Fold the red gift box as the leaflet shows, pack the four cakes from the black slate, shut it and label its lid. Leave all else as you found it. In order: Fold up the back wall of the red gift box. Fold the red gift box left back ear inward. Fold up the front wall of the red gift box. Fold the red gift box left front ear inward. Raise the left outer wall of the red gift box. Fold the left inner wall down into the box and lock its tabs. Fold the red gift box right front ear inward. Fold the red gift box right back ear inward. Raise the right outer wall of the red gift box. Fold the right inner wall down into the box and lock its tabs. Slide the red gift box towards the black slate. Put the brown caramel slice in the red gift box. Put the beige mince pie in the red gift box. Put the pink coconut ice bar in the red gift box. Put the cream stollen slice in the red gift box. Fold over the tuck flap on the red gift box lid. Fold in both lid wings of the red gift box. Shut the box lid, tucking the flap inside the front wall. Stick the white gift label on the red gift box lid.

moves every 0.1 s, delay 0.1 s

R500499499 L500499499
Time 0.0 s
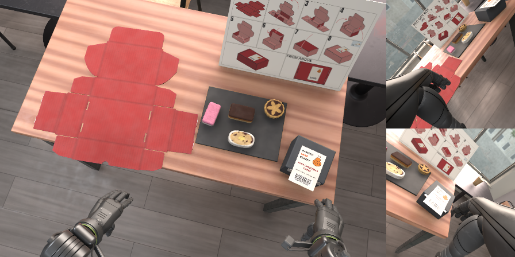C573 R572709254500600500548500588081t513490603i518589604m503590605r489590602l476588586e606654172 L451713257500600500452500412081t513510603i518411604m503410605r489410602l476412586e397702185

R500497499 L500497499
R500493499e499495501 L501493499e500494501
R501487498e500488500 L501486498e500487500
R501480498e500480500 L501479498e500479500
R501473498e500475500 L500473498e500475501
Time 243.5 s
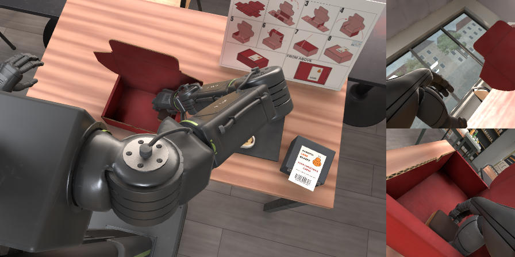C573 R477748342502600506406500535038t512515604i520564606m505565606r492536547l482535543e533643310 L391699352539570559453571447048t513491604i517431606m503430605r490430602l477428592e328653257

Rt500498500i500502500m500502500
Rt500498500i500502500m500503500
Rt500498500i500503500m500503500
Rt500493500i500506500m500506500r500499503l500500501
Rt501492500l500498504
Rt501492500r500498506
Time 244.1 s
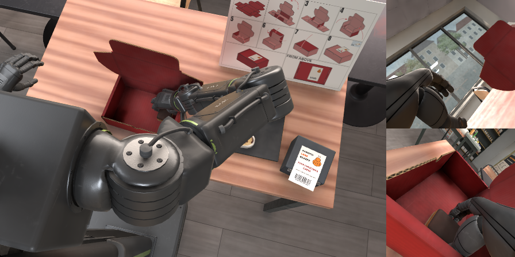C573 R477748342502600506406500535049t512509605i520570605m505570606r492535549l482534544e533643310 L391699352539570559453571447048t513491604i517431606m503430605r490430602l477428592e328653257

Rt501497500r500500504l500499502
Rt500501500l500500501
R500499499r500500502l501500501
R500496500
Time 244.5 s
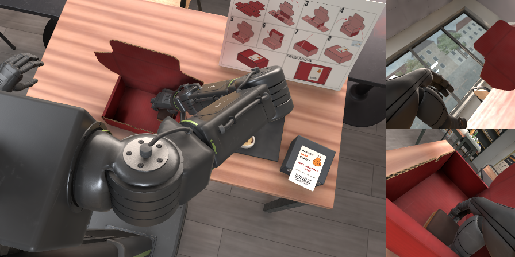C573 R477748342502600506406500535052t512507605i520571605m505572606r492535553l482533547e533643310 L391699352539570559453571447048t513491604i517431606m503430605r490430602l477428592e328653257

R500490500l500500501
R500482499r500500501l500500501
R500472498l500500501
R500462499r500499501l500500501
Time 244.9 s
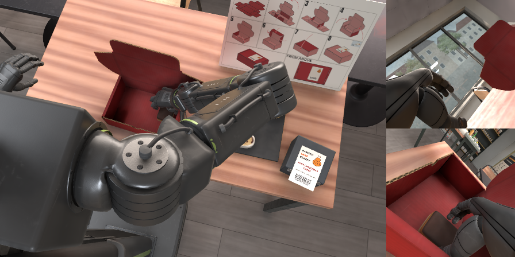C573 R476743342502600507406500535052t512507605i520571605m505572606r492534555l482533548e535639312 L391699352540570559453571447048t513491604i517431606m503430605r490430602l477428592e328653257

R501453499l500500502
R501457499
R500471499
hold
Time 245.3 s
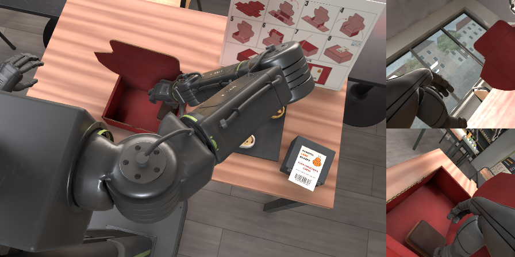C573 R477730342502600507406500535052t512507605i520571605m505572606r492533555l482533550e539627314 L391699352540570559453571447048t513491604i517431606m503430605r490430602l477428592e328653257

hold
hold
hold
R513491490500501500500t500497500i500503500m500503500
R528484480500504499500t500491500i500509500m500508500
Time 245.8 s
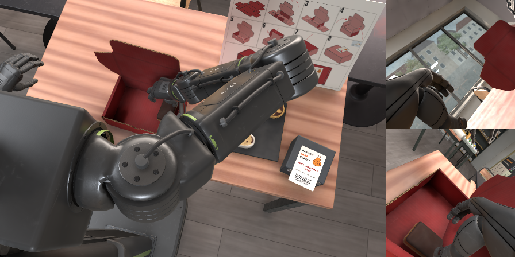C573 R477729342502600506406500535052t512507605i520571605m505572606r492533555l482533550e539625314 L391699352539570559453571447048t513491604i517431606m503430605r490430602l477428592e328653257

R546486471501508499500t500486500i500514500m500513500
R558495466501513499500t500485499i500515499m500515500
R567504468502517499500
R572509475502520499500m500506499
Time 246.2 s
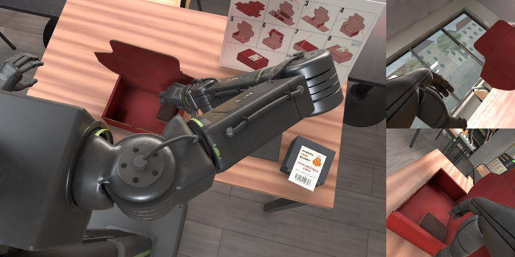C573 R491725333504600507410500544081t512493604i520587605m505586606r492533555l482533550e552622297 L391699352540570559453571447048t513491604i517431606m503430605r490430602l477428592e328653257

R576511487502521498500
R577511498502522498500
R577510508502522498500
R577509515502523498500
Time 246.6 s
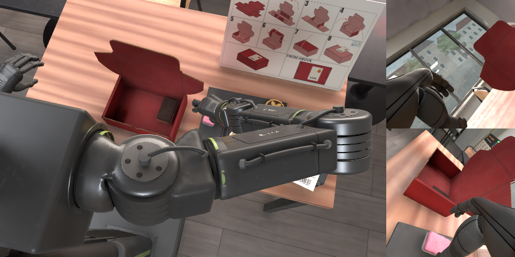C573 R516729329507599508423500564081t512490603i520588605m505590605r492533555l482533550e558625277 L391699352539570559453571447048t513491604i517431606m503430605r490430602l477428592e328653257

R577508520502521498500
R576507522502519498500
R573507523501514498500e496513501
R569508522501510499500e494517509
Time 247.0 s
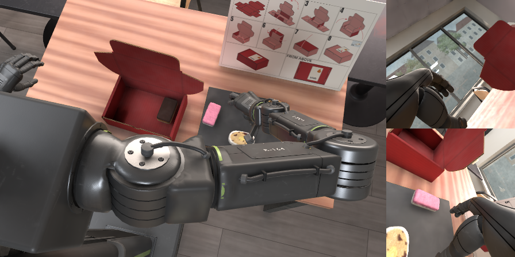C573 R542732335510599507440500580081t512490603i520588605m505590605r492533555l482533550e557628273 L391699352539570559453571447048t513491604i517431606m503430605r490430602l477428592e328653257

R561510519501506499500
R550511514
R532508510
hold
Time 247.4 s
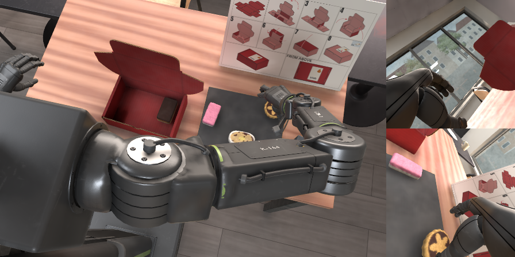C573 R562735341511599507446500584081t512490603i520588605m505590605r492533555l482533550e555634278 L391699352539570559453571447048t513491604i517431606m503430605r490430602l477428592e328654257

hold
R500500500
hold
hold
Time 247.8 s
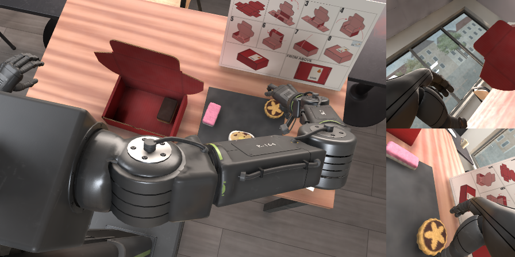C573 R565736342512599508446500584081t512490603i520588605m505590605r492533555l482533550e554635279 L391699352539570559453571447048t513491604i517431606m503430605r490430602l477428592e328654257

hold
R499509500t500509501i500495501m500494500
R500518500i500495501
R499525499i500495500m500494500
R500527499t500505500i500500499m500494500
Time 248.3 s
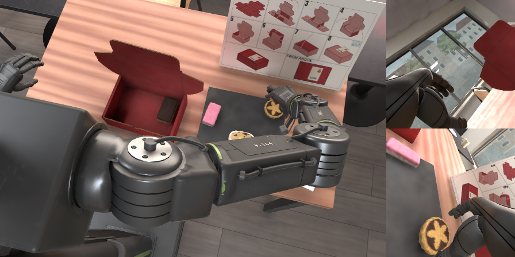C573 R565741342512599507446500584072t512498604i519580607m505584605r492533555l482533550e552640281 L391699352539570559453571447048t513491604i517431606m503430605r490430602l477428592e328654257

R499522499t500505500i501502498m500494500
R499516499t500505500i501503498m500494500
R499508499t500506500i501503498m500495500
Rt500501500i500508498m500495500
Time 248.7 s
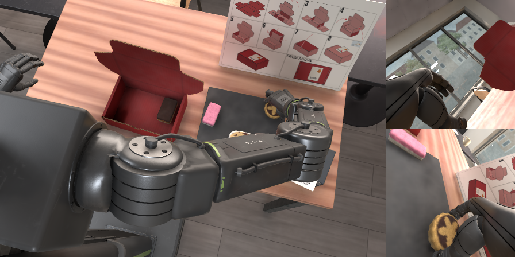C573 R565747342512599507446500584063t512503604i520580607m505577605r492533555l482533550e547646283 L391699352539570559453571447048t513491604i517431606m503430605r490430602l477428592e328654257

Rm500495500
Rm500495500
Rm500498500
Rt501506500i500498500l500500499
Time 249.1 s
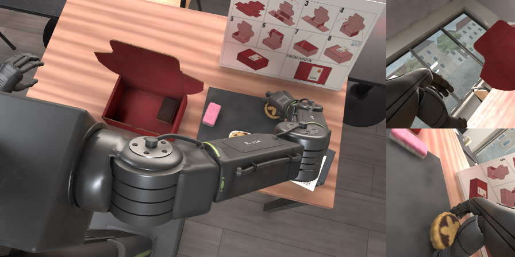C573 R565747342512599508446500584065t512503604i520587605m505573605r492533555l482533550e547646283 L391699352539570559453571447048t513491604i517431606m503430605r490430602l477428592e328654257

Rt501511500i500496501m500497500r500500498l501500498
Rt501511500i500496501
Rt500510500i500496501m500494500r500500497l501500498
Rt499508500m500492499l501500498
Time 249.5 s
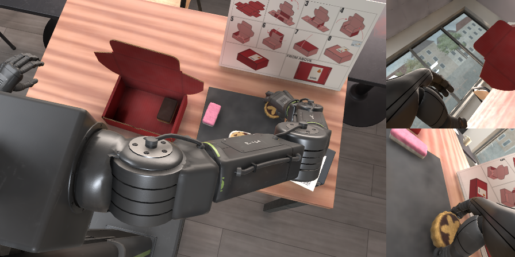C573 R565747342512599508446500584058t513507605i520582606m505575605r492533553l483533548e547646283 L391699352539570559453571447048t513491604i517431606m503430605r490430602l477428592e328654257

Rr500500498
Rr500500498l500500498
Ri500499500r500500498l500500498
hold
Rr500500498l500500498
R500498499
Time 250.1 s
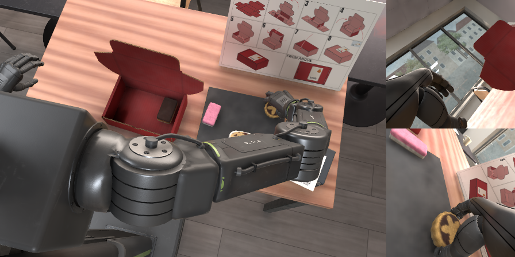C573 R565747342512599508446500584056t513508605i520580606m505573605r492533550l483533545e547646283 L391699352539570559453571447048t513491604i517431606m503430605r490430602l477428592e328654257

R500489500
R500479500t500507499r499501499l500501499
R498470499
R493467496
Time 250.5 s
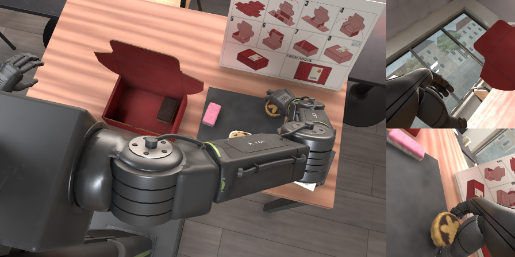C573 R565742342512599508446500584056t513508604i520580606m505573605r492534548l482534544e551641281 L391699352539570559453571447048t513491604i517431606m503430605r490430602l477428592e328654257

R478469489500501500500t499508500i500499500m500492499r500501499l500501499
R460474482500502501500
R445480477500503501500
R438483475500504501500
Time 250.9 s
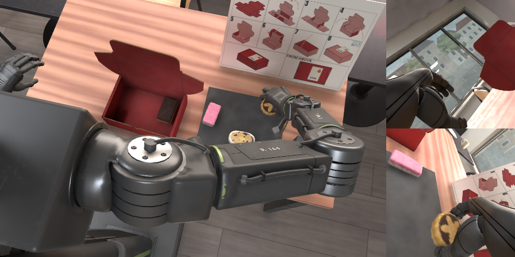C573 R555733338512599507448500585054t512509605i519579606m505573605r492535548l482535543e557630273 L391699352539570559453571447048t513491604i517431606m503430605r490430602l477428592e328654257

R434485475500505501500
R432486477500505501500
R431487479500505501500
R430487482500506500500
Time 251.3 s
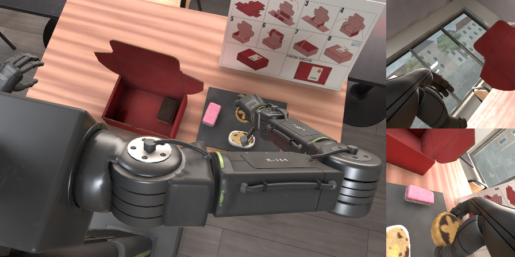C573 R533729331513599507453500588054t512509605i520579606m505572605r492535548l482535543e558627266 L391699352539570559453571447048t513491604i517431606m503430605r490430602l477428592e328654257

R430487485500507500500r500501499
R430487489500507500500
R430488493500507501500
R430488497500506501500e488527522
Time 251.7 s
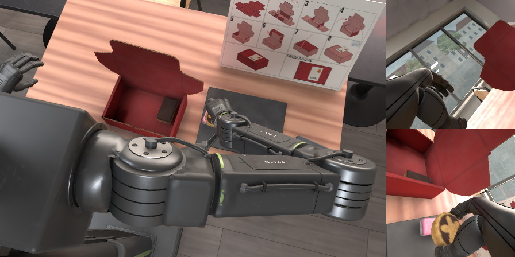C573 R510725327513599506460500592054t512509605i520579606m505572605r492536547l482535543e557632267 L391699352539570559453571447048t513491604i517431606m503430605r490430602l477428592e328654257

R429489502500506501500e484532529
R429489506500506500500e478537534
R430491510500505500500e471541538
R430492513500505500500e465542540
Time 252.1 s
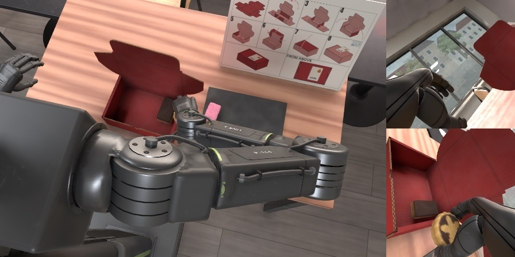C573 R487722328513599505467500594054t512509605i520579606m505572605r492536547l482535543e550643278 L391699352539570559453571447048t513491604i517431606m503430605r490430602l477428592e328653257

R431494515500505500500e458542541
R431496517500504500500e452541540
R431499517500503500500e447538538
R432501517e445534535
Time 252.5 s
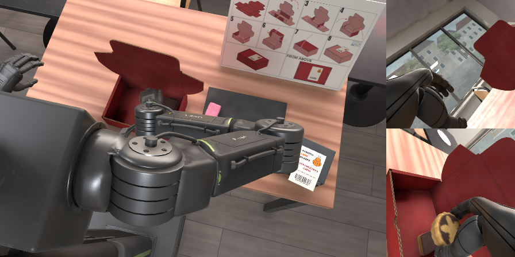C573 R464720334514599504472500596054t512509605i520579606m505572605r492536547l482535543e536657291 L391699352539570559453571447048t513491604i517431606m503430605r490430602l477428592e328653257

R438505515e447528529
R448509513e453522522
R466508508
hold
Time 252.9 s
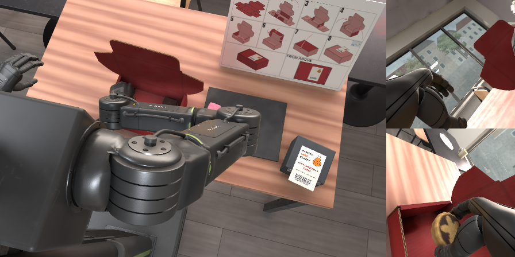C573 R446723339514599503472501596054t512509605i520579606m505572605r492536547l482535543e520665300 L390700352539570559453571447048t513491604i517431606m503430605r490430602l477428592e328654257

hold
hold
hold
hold
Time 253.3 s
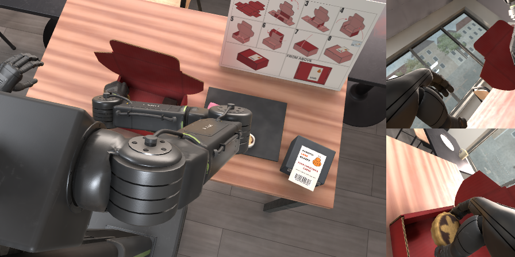C573 R444723340514599504472500596054t512509605i520579606m505572605r492536547l482535543e518666300 L391699352539570559453571447048t513491604i517431606m503430605r490430602l477428592e328654257

R500499499
R500502499
R501514499
R502528499
R502539499
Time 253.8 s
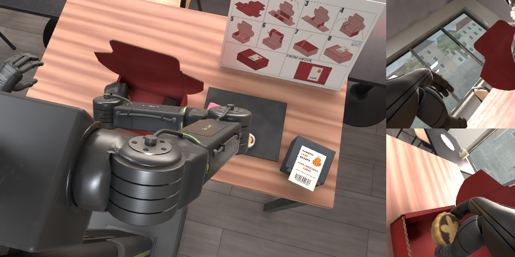C573 R444727340514599504472500596054t512509605i520579606m505572605r492536547l482535543e517667299 L391699352540570559453571447048t513491604i517431606m503430605r490430602l477428592e328654257

R501543498e489509493
R501543498e487509494
R501539499e487508496
R501533499
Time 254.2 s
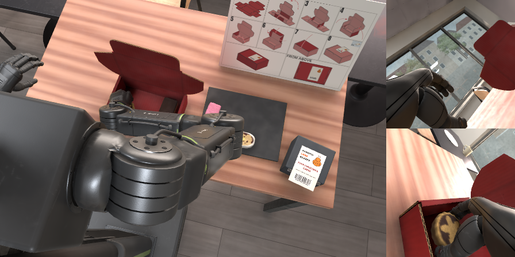C573 R444741340514599504472500596054t512509605i520579606m505572605r492536547l482535543e513670297 L391699352540570559453571447048t513491604i517431606m503430605r490430602l477428592e328653257

R500525499
R501515499
R501507499
hold
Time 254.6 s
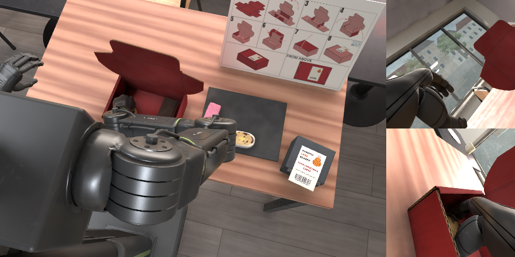C573 R444748339514599504472500596054t512509605i520579606m505572605r492536547l482535543e511671296 L391699352540570559453571447048t513491604i517431606m503430605r490430602l477428592e328653257

hold
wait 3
R501499499
hold
hold
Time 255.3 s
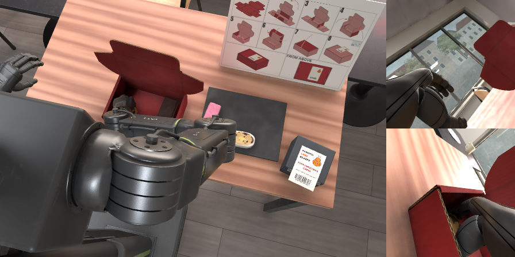C573 R444748339514599504472500596054t512509605i520579606m505572605r492536547l482535543e511671296 L391699352540570559453571447048t513491604i517431606m503430605r490430602l477428592e328653257

hold
Rt500503500m500496500
Rt501500500m500499500
Rt500499500i500501500m500501500
Rt500498500i500502500m500502500
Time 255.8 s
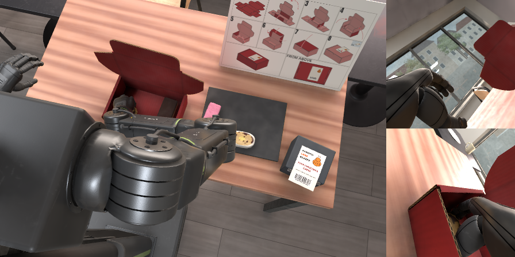C573 R445748339514599504472500596055t513508605i520579606m505572605r492536547l482535543e511671296 L391699352540570559453571447048t513491604i517431606m503430605r490430602l477428592e328653257

Rt499498500i500503500m500503500
Rt499497500i500503500m500503500
Rt500490500i500505499m500508500r500500502l500500502
Ri500505499r500499503l500499503
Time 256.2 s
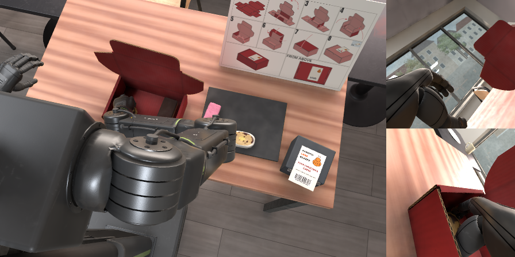C573 R445748339514599504472500596061t512506605i520583606m505576605r492536547l482535543e511671296 L391699352540570559453571447048t513491604i517431606m503430605r490430602l477428592e328653257

Rr500498506l500498505
Rr500499505l500499503
R501499499t500499500i501500500l500500503
Ri500499500r500500502l500500502
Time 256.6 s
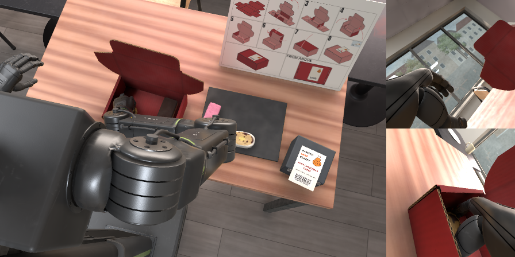C573 R445748339514599504472500596075t512497605i520586605m505582605r492534553l482533547e511671296 L391699352540570559453571447048t513491604i517431606m503430605r490430602l477428592e328653257

R501495499i500498500r500500502
R501489499i500499499
R500480499i500502499l501500501
R500472499r500500501
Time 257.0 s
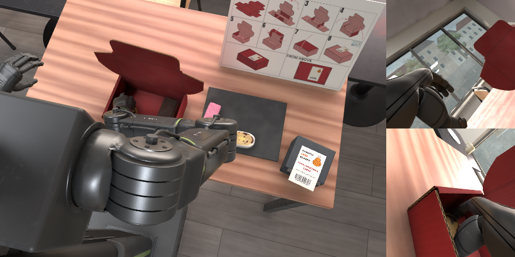C573 R445746339513599504472500596072t512497605i520580607m505582605r492534555l482533549e512671296 L391699352540570559453571447048t513491604i517431606m503430605r490430602l477428592e328653257

R501463499e513490507
R501454500e514488509
R501458500e512489509
R501472499
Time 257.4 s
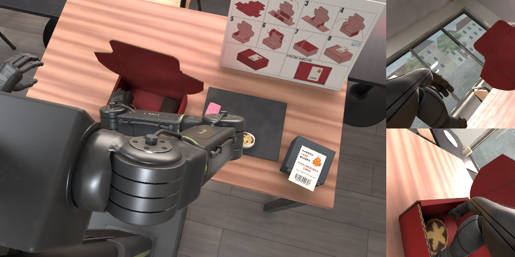C573 R445734339513599504472500596072t512496605i519581607m505582605r492534555l482533550e517667298 L391699352540570559453571447048t513491604i517431606m503430605r490430602l477428592e328653257

hold
hold
hold
hold
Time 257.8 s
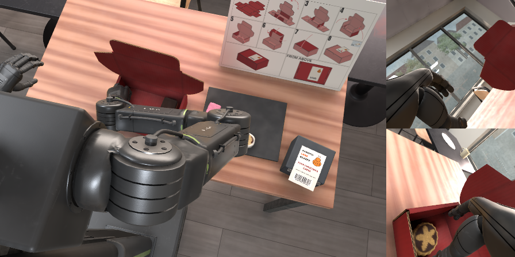C573 R445729339514599504472500596072t512496605i519581607m505582605r492534555l482533550e518667299 L391699352540570559453571447048t513491604i517431606m503430605r490430602l477428592e328653257

R515491497500503501500t500495499i501506498m500505500
R531484494500506501500t500493498i501509497m500507500
R551485489500511502500e541483479
R564492485500516503500e547480469
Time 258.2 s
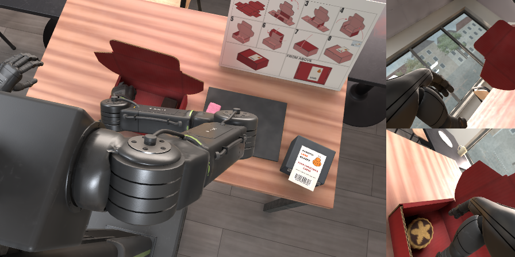C573 R453725338513599503478500597081t512491603i520585606m505588605r492534555l482533550e525664295 L390700352540570559453571447048t513491604i517431606m503430605r490430602l477428592e328653257

R572499481501521505500e548478461
R575503478501524505500i500504499m500501500e544477456
R575506477500526505500e540476456
R574508477500527505500e535474457
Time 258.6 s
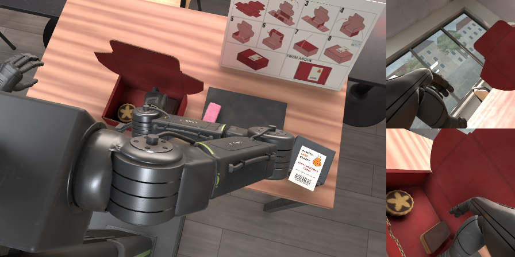C573 R476725331507600501503499600081t512490603i520588605m505589605r492534555l482533550e540656282 L391699352540570559453571447048t513491604i517431606m503430605r490430602l477428592e328653257

R574510480500526505500e531472462
R573512486501524505500e526471468
R569514502501520504500
R561516519500515503500
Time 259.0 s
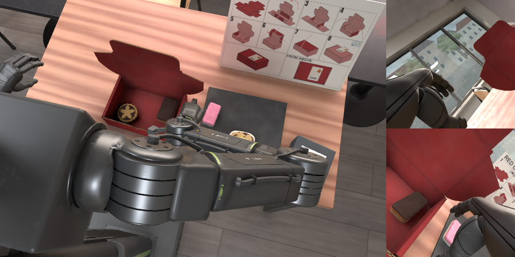C573 R500729326501600500531500595081t512490603i520589604m505590605r492534555l482533550e549647270 L391699352540570559453571447048t513491604i517431606m503430605r490430602l477428592e328653257

R546518532500509501500
R531518536
R516513526
R507507514
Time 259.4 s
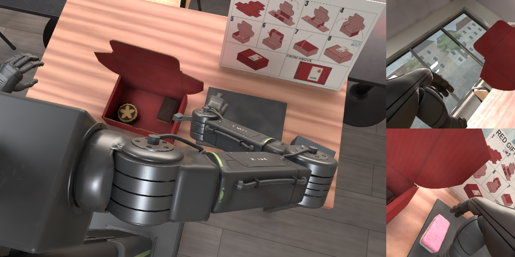C573 R513735337500600500538500592081t512490603i520589604m505590605r492534555l482533550e549647273 L391699352539570559453571447048t513491604i517431606m503430605r490430602l477428592e328653257

hold
hold
hold
hold
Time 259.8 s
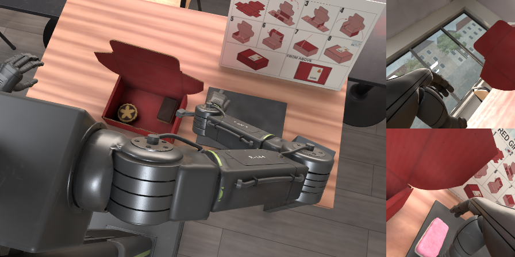C573 R514736338500600500538500592081t512490603i520589604m505590605r492534555l482533550e549647274 L391699352539570559453571447048t513491604i517431606m503430605r490430602l477428592e328654257

hold
hold
R499500500
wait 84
R499508499t500502501i500498501m500498500
R498516500500499500500
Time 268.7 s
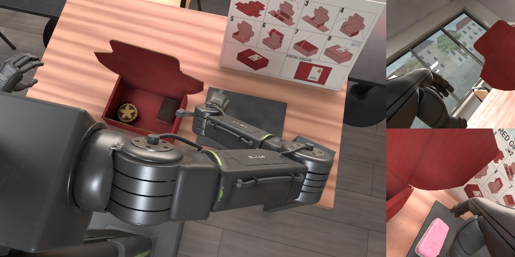C573 R513737338500600500538500592081t512490603i520589604m505589605r492534555l482533550e548648274 L391699352539570559453571447048t513491604i517431606m503430605r490430602l477428592e328653257

R498521500m500498500
R499521500
R499520500e492509506
R500518499
